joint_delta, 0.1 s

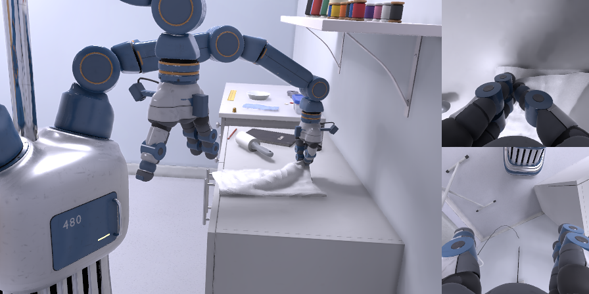R joints -16 32 1 92 -22 63 -61, 490 -80 1120, 0 0 -100, 0 100 0, 115, tips 0 -72 116, 15 70 117, -15 70 117. L joints 45 56 -10 48 -5 61 88, 423 647 917, 0 1 -100, 72 -70 -1, 0, tips 0 5 117, 16 -9 120, -16 -9 120. Torso joints 247. Camera 891 -589 1336, -51 81 -29, 84 55 5

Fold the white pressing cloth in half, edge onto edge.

L504509501486501503498500t500492495i499505498m501506497
